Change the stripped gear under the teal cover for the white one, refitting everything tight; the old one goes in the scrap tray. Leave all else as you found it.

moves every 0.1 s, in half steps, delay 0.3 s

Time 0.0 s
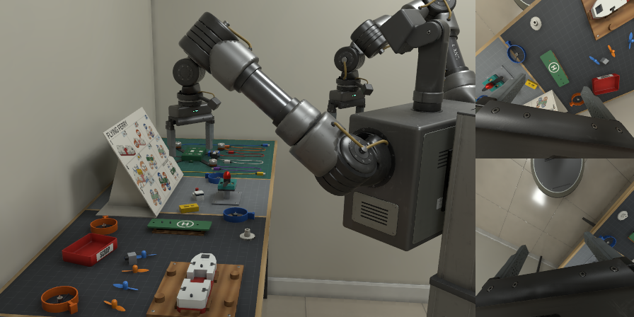C516 R582592623500600500424500436110e643502639 L471598590500600500424500436110e488521529

hold
R500496500 L500496500
R500488500e500488500 L500488500e500488500
R500478500e500476500 L500476500e500476500
R500466500e498464501 L502466499e499464498
R502456499e500458500 L502456499e500458500
R500446500e503452497 L500446500e503452500
R500446500e505452496 L500446500e504452502
R500450500e502454499 L500450500e503454500
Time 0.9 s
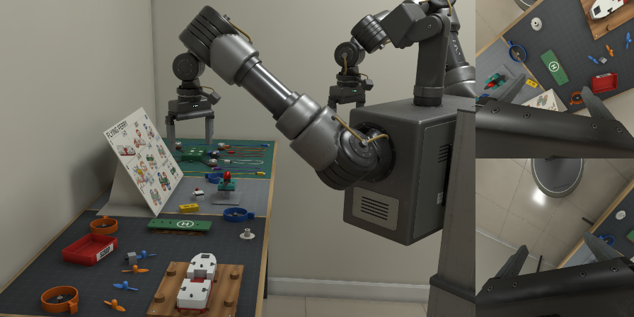C516 R582587623500600500423500436110e643495639 L471592590500600500424500436110e488515529

R502454499e500456500 L500454500e500454500
R502458499e498458501 L500458500e500458500
R500456500e500456500 L500456500e500456500
R500458500e500456500 L501458502e500456500
R500458500e500456500 L503458500e500458500
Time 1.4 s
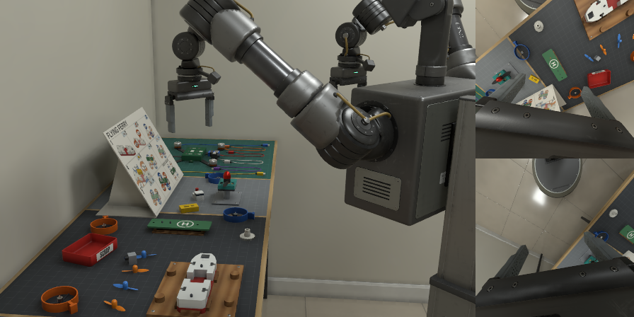C516 R582575623500600500423500436110e643485639 L471581590500600500424500436110e489505529

R500456500e500456500 L502456499e500456500
R500458500e498458501 L500456500e499458498
R502458499e498458501 L500456500e500458500
R502458499e500458500 L500458500e500458500
R500458500e500458500 L500458500e500458500
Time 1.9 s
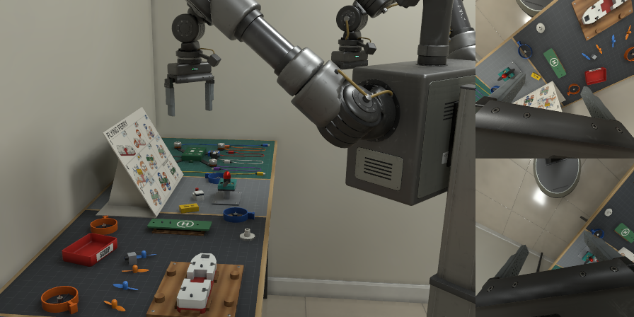C516 R582563623500600500423500436110e643472639 L472568590500600500424500436110e489491529

R500458500e500458500 L500458500e500458500
R500458500e500456500 L500458500e500458500
R500458500e500456500 L500458500e500456500
R500458500e500456500 L500458500e500456500
R500462500e498458504 L500460500e497458500
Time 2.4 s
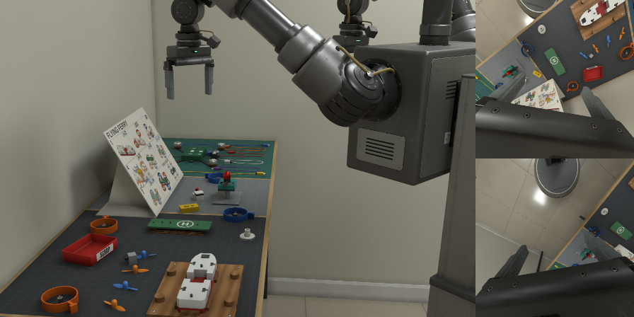C516 R582552623500600500423500436110e643461639 L471557590500600500424500436110e489481529

R501470502e495462507 L502470499e494464500
R501482502e495476504 L500482500e494478500
R500492500 L500494500
hold
hold
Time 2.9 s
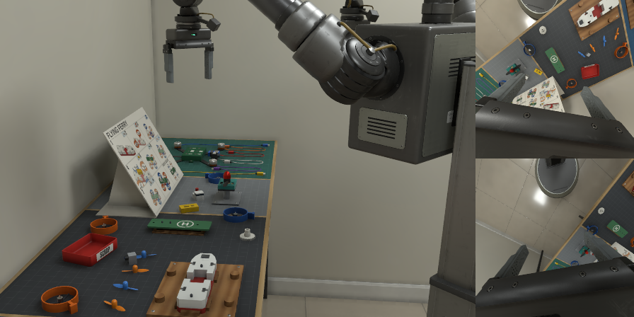C516 R582543623500600500424500436110e643452640 L472548590500600500424500436110e488471529

hold
hold
B499500494
B498500480
B496500462
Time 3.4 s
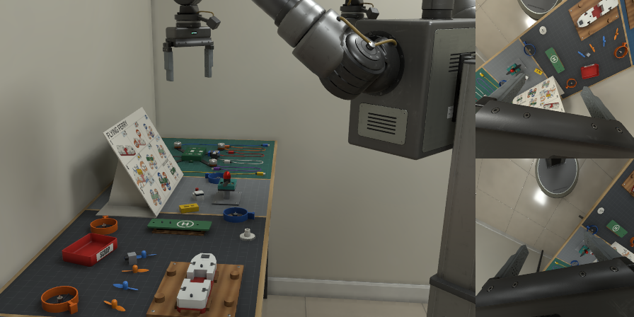C516 R582542623500600500424500436110e643451639 L472548590500600500424500436110e488471529

R505500503 L504498504 B495500447
B493500436
B493500429
L504498501 B492501426
B493501429
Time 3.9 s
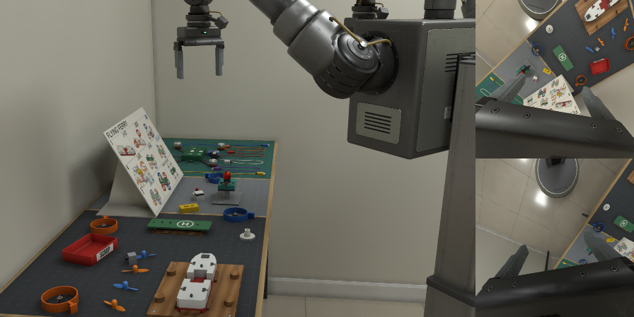C516 R596543625500600500415500447110e658452634 L482548608500600500415500447110e490471546

B493500435
B495500448
B496500461
L496500498 B497500476
hold
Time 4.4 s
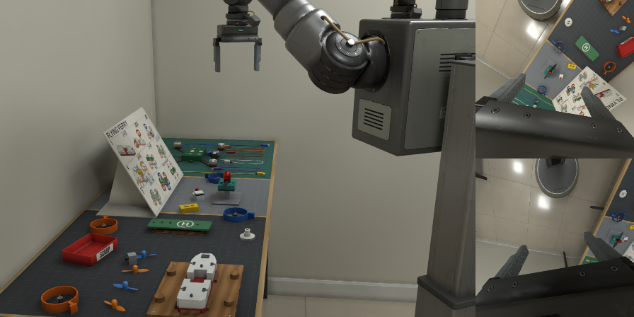C516 R621542625500600500405500468110e683452618 L506548636500600500405500468110e499471574

R495498497 L493500497
hold
hold
hold
R504500502
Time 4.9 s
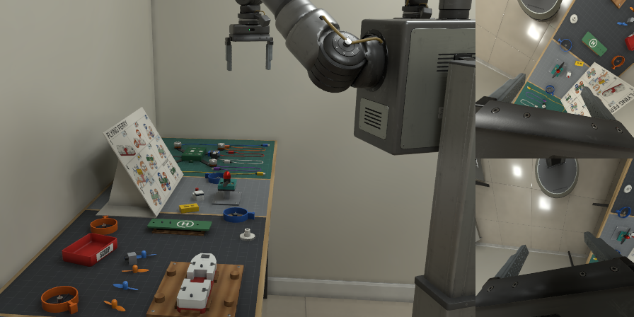C516 R625542624500600500404500473110e687451615 L510548640500600500404500472110e501471578

L504498500
hold
hold
R498500499
E501500
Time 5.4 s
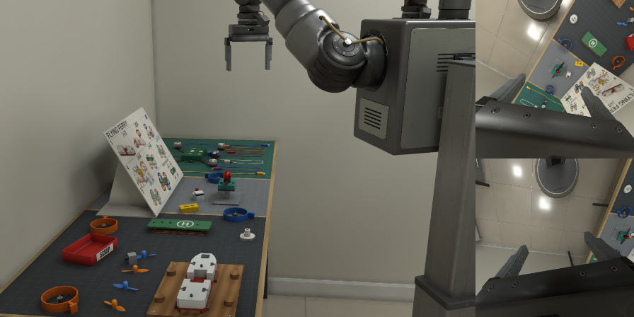C516 R625542625500600500404500472110e687451615 L511548640500600500404500472110e501471578

E516503
E545509
E580517
E607523
E619525
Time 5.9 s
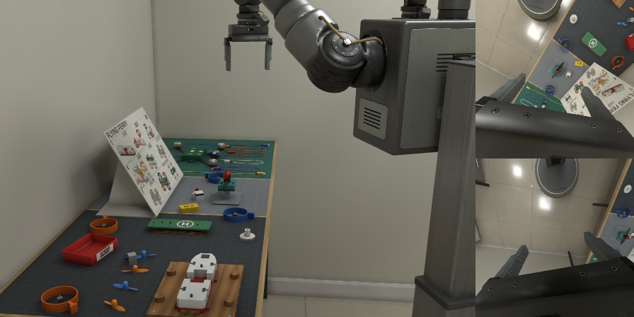C516 R625542625500600500404500472110e687451615 L510548640500600500404500472110e501471578

E612523
E587518
hold
hold
hold
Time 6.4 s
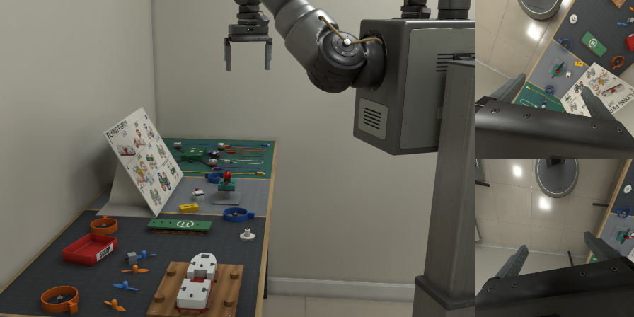C516 R625542625500600500404500472110e687451615 L510548640500600500404500472110e501471578

hold
hold
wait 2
L497514504500526500460
L493532510500556500460
L488548517500584500460
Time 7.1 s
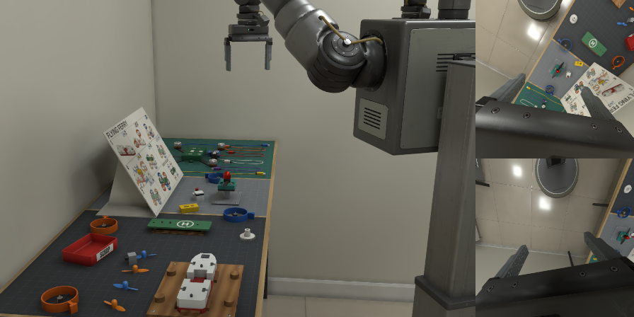C516 R625542625500600500404500472110e687451615 L510548640500600500404500472110e501471578

L485558520500602500460
L483560521500612500460e487536524
L485562520500612500466e483544526
L485560520500612500500e483548526
L485562520500614500500e487548524
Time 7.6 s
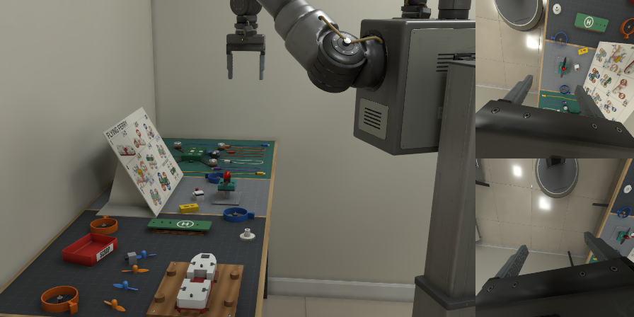C516 R625542625500600500404500472110e687451615 L508558643500600500406500535069e500477582

L485560520502612499500e487548524
L485562520502614499500e489548523
L485560520502612499500e491548524
L485560520501612502500e493550523
L485560520501612502500e495550522
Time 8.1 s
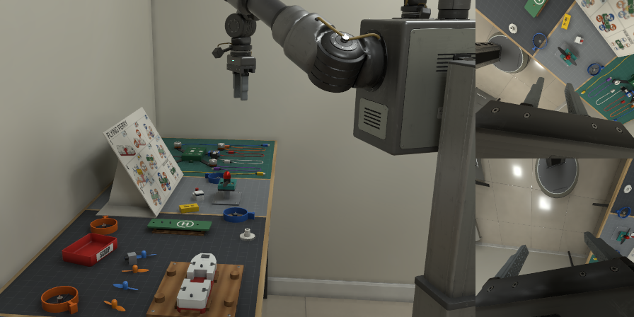C516 R625542625500600500404500472110e687451615 L504574648500600500478500598042e496489589

L485562520500612500500e497552521
L485562520500614500500e499552522
L485560520502612499500e501550522
L485560520502614499500e500554518
L484562518503612501500e506550522
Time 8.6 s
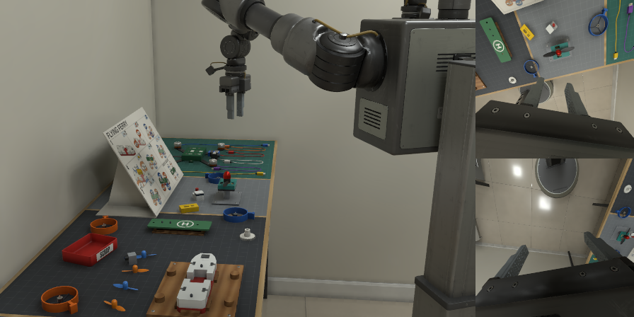C516 R625542625500600500404500472110e687451615 L500590654500600499570500572042e496502595

L486562518501612502500e508554521
L489564514500614500500e509554520
L491564513500614500500e508556516
L493566512502614499500e512552516
L493564510502614499500e510552513
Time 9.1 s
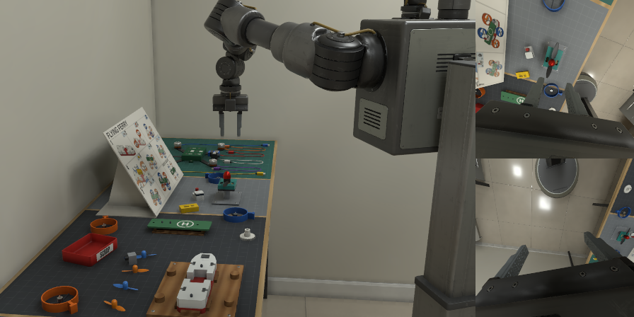C516 R625542625500600500404500472110e687451615 L496606658500600500598500481042e497516601

L494562507500608500500e509546514
Re501502497 L497550504501586502500
L501534502500562500500
L500514500502532499500
hold
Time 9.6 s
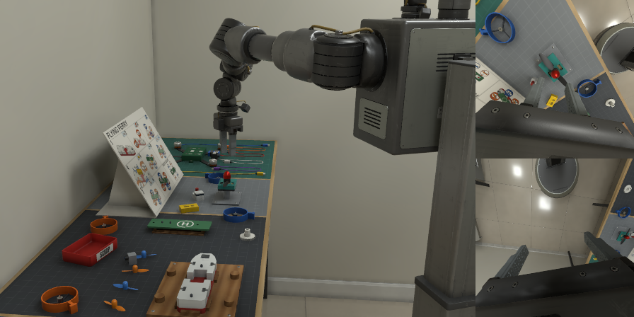C516 R625543625500600500404500473110e687452614 L494623661500600500539499408042e501528604

hold
L500498500500500500500
hold
hold
L500500500
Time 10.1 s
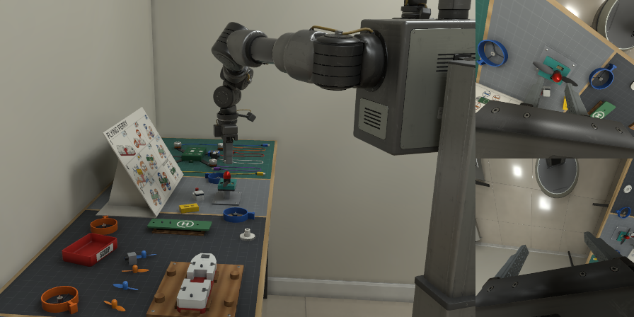C516 R625542625500600500404500472110e687451615 L494626661500600500520500402042e501528605

L500502500
L498510496500502500500
L498520492500504500500
L498538490500508500500
L498548492500510500500
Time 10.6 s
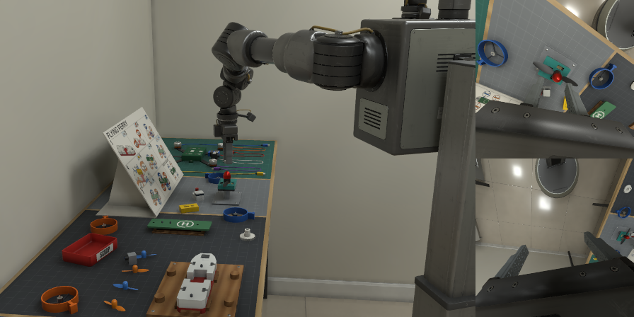C516 R625542625500600500404500472110e687451615 L494626661500600500520500402042e501528605

L500546496501508502500
L500534500501506502500
L502522499
L502514499
hold
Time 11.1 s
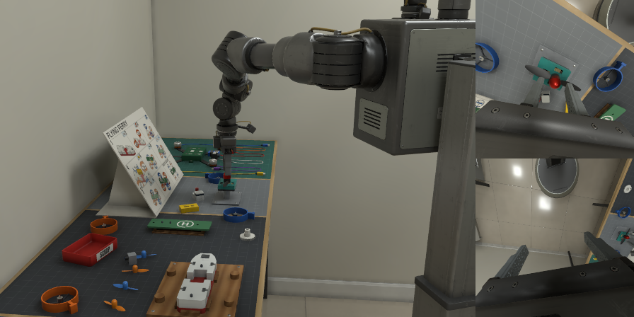C516 R625542625500600500404500472110e687451615 L494636659500600500513500401042e501534605

L500502500
hold
L500500500500500500470
hold
hold
hold
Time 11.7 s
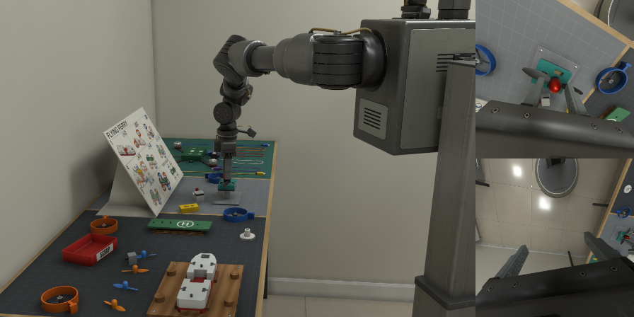C516 R625542625500600500404500472110e687451615 L494638659500600500512500401042e502536605

L500500500
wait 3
L500500500500478500500
L500500500500450500500
L500500500500418500500
L500500500500396500500
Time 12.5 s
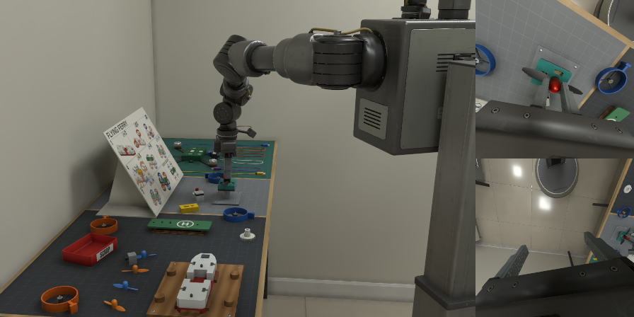C516 R625542625500600500404500472110e687451615 L494638659500600500513500401023e502536605

L500500500502386499500
L500500500502382499500
L500500500500382500500
L502500499500382500500
L502500499500382500500
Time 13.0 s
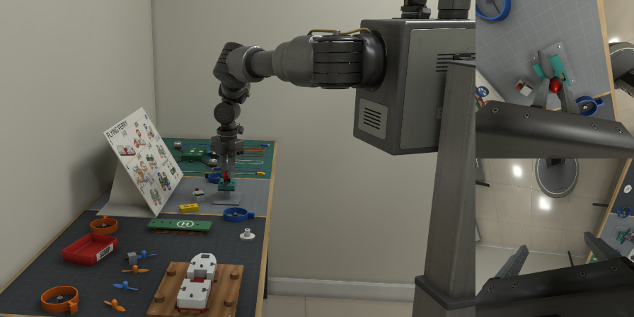C516 R625542625500600500404500472110e687451615 L494638659500600500587500450022e501542604

L502500499500382500500
L502500499500382500500
L502500499500382500500
L502500499500382500500e501506497
L502500499500382500500
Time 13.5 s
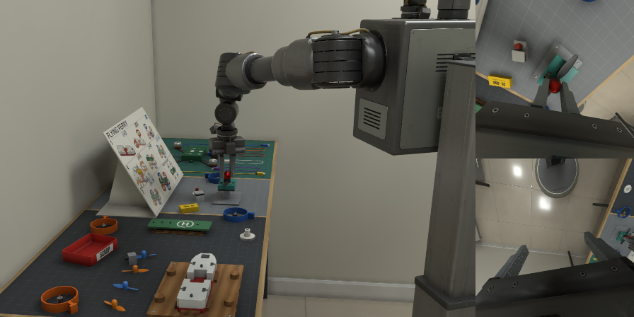C516 R625542625500600500404500472110e687451615 L494638659500600500591500541022e501546603

L504500498500382500500e498498501
L504500500500382500500
L504500500500384500500e501496502
L503500501500384500500
L503500501500384500500e501498502
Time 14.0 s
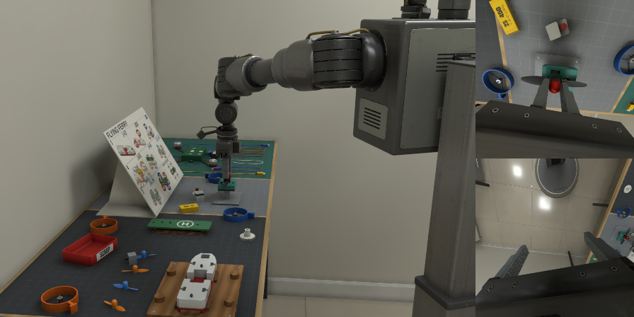C516 R624542625500600500404500472110e687451615 L494638659500600500500500600022e501548603

L503500501500380500500e501498502
L503500501500382500500
L503500501500382500500e503502501
L503500501500384500500e502496504
L503500501500390500510
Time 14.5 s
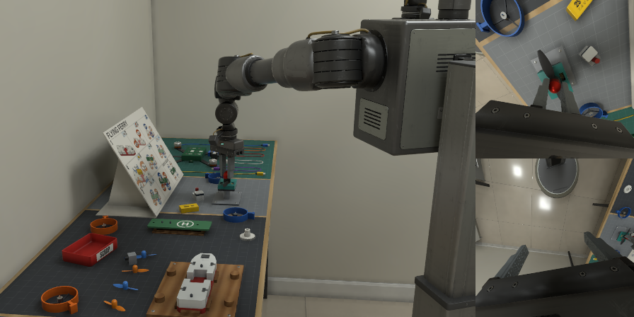C516 R625542624500600500404500472110e687451615 L494638659500600500413500550022e501548603

L501500502502422499500
L501500502502458499500
L500500500500486500500
hold
hold
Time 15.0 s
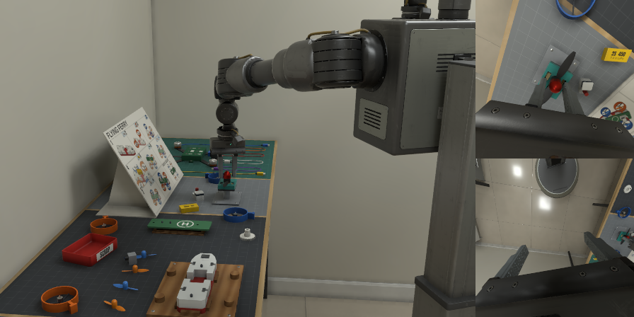C516 R625542625500600500404500473110e687451615 L494638659500600500403500476032e501549603

hold
hold
hold
L498498501500532500500
L500498500500564500500
L500498500500594500500e496480502
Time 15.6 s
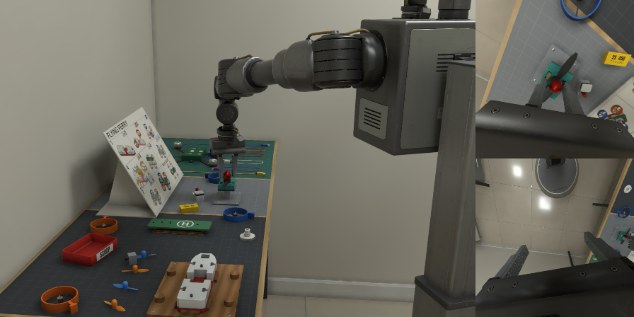C516 R625542625500600500404500473110e687451615 L494638659500600500403500474032e502549603

L500500500500608500500
L500500500500618500500
L502500499500618500500
L499500498500618500500
L498500501500616500500
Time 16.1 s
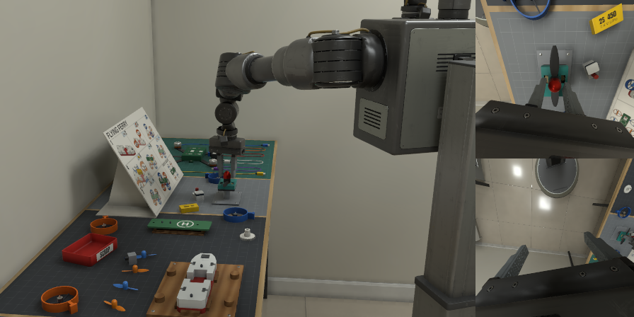C516 R625542625500600500404500472110e687451615 L494638659500600500414500551032e501545603

L500500500500618500500e503472505
L500498500500618500500
L499498498500618500500e499484503
L500500500500616500500e500500500
L500500500500616500500e500502500
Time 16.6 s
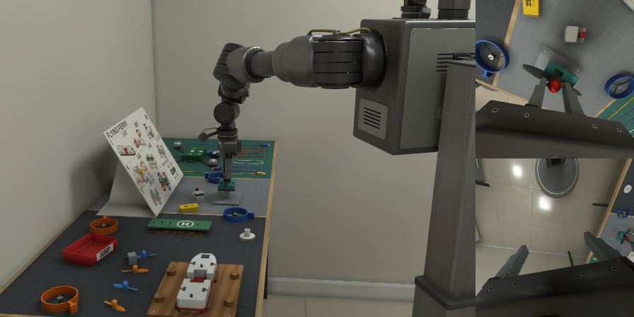C516 R625542625500600500404500472110e687451615 L494638659500600500491500600032e501541604

L500500500500618500500e501500502
L500500500500618500500e501498497
L500500500500620500500e501498497
L500500500500618500500e501498497
L500498500500620500500e499502498
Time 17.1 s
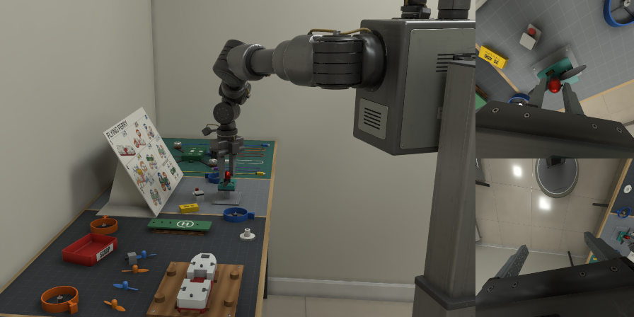C516 R625542625500600500404500472110e687451615 L494638659500600500587500550032e501539605

L500498500500618500500
L500500500500618500500e500500500
L500500500500618500500e499502498
L500500500500610500479e498506501
L499500498500578500500
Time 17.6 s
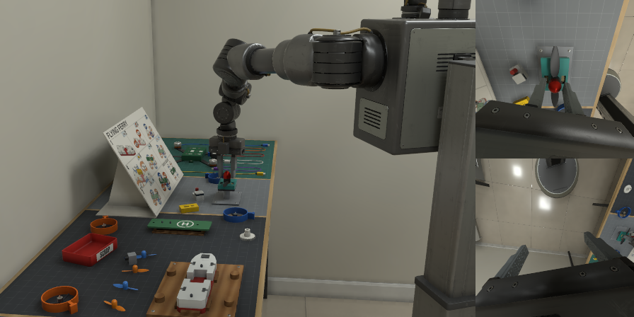C516 R625542625500600500404500472110e687451615 L494638659500600500587500450032e502538605

L499500498500536500500
L500500500500484500500
L500498500500442500500
L501498502500408500500
L501498502500390500500
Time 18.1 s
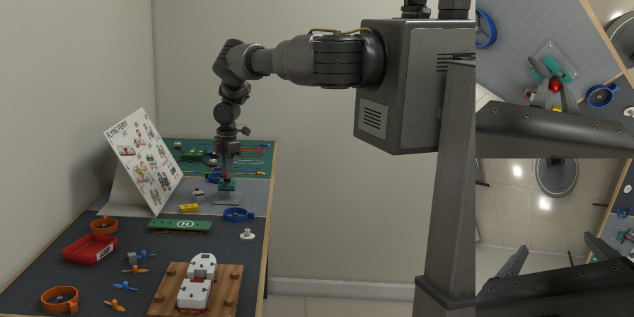C516 R625542625500600500404500472110e687451615 L494638659500600500552500414024e501539604

L501498502502382499500
L501498502502380499500
L501498502500380500500
L500498500500384500500
L499498503500382500500
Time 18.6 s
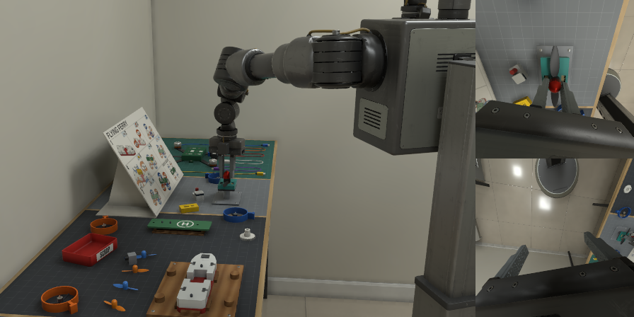C516 R625542625500600500404500472110e687451615 L494638659500600500600500490024e501544603

L498498501500382500500
L498498501501382502500e499506498
L498498501501382502500
L498498501501384502500e497496499
L498498501501382502500
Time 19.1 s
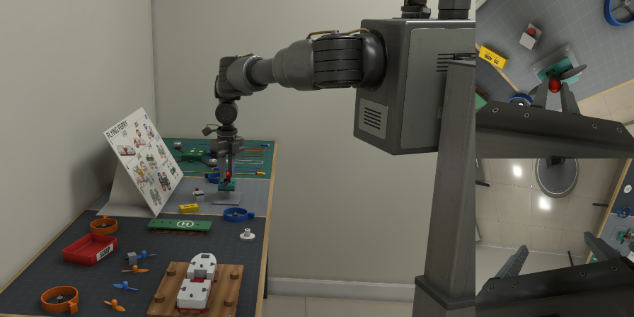C516 R625542625500600500404500473110e687451615 L494638659500600500558500581024e502548603

L498498501500380500500e500496500
L498498501500382500500
L498498501501382502500e497496499
L498498501500382500500e498494501
L500498500500382500500
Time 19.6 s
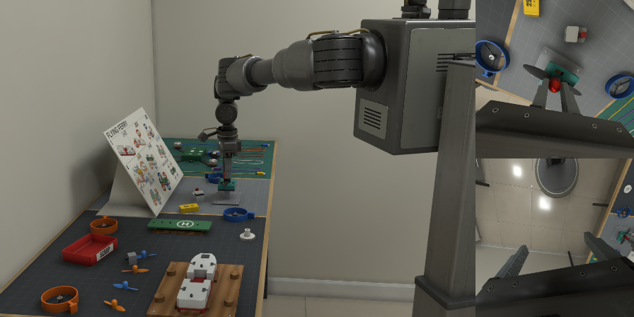C516 R625542625500600500404500473110e687451615 L494638659500600500469500595024e502549603

L500498500500382500500e498498501
L500498500500382500500
L500498500500388500510e501496502
L500498500500422500509
L500498500500462500500
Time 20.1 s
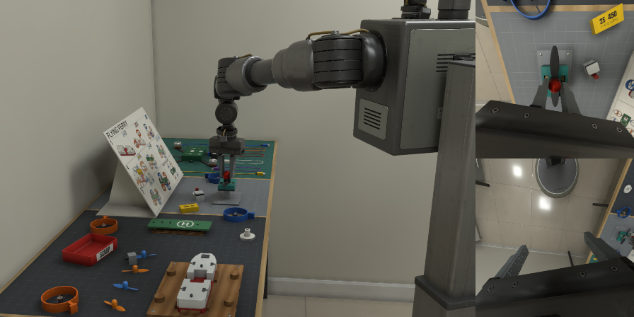C516 R625542625500600500404500472110e687451615 L494638659500600500402500522024e501548603

hold
L499500498500498500500
hold
hold
hold
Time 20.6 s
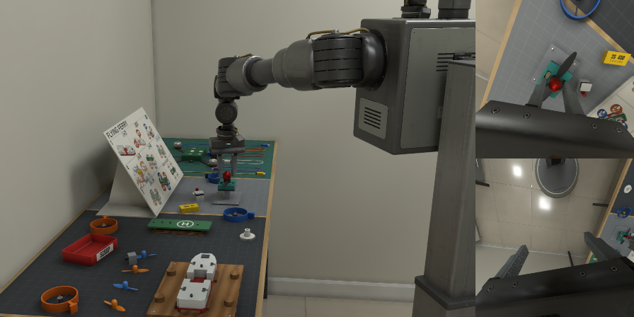C516 R625542625500600500404500472110e687451615 L494638659500600500403500474033e501548603

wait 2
L502500499500530500500
L500500500500564500500
L500500500500592500500
L500500500500608500500
L502500499500616500500e497476504
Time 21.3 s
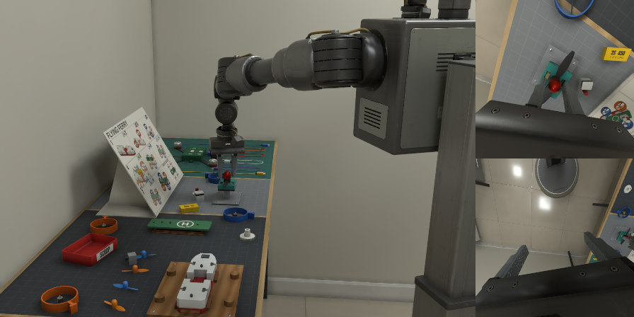C516 R625542625500600500404500472110e687451615 L494638659500600500400500496033e501548603

L501498502500618500500
L500498500500616500500
L500498500500618500500
L499500498500618500500
L502500499500618500500
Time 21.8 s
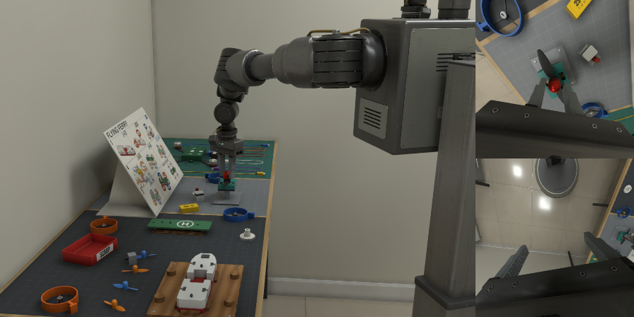C516 R625542625500600500404500472110e687451615 L494638659500600500442500582033e501543604

L500500500500616500500
L500500500500616500500e501494502
L500500500500618500500e499504498
L500500500500618500500e499504498
L500498500500618500500e500498500
